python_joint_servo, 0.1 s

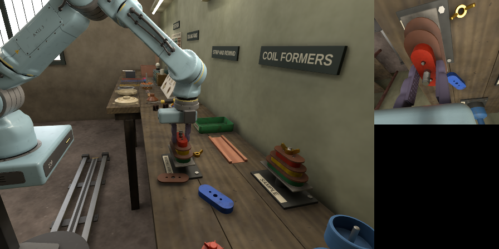R joints 3 43 -22 90 4 60 40, 602 -166 919, 0 1 -100, 100 2 0, 27. Torso joints 503. Camera 476 -687 1165, 22 91 -36, 97 -23 3
arm.servo_j([0.054, 0.754, -0.389, 1.563, 0.065, 1.050, 0.703])
arm.gripper.move(0.027)
torso.move(0.503)

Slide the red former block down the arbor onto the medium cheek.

arm.gripper.move(0.042)
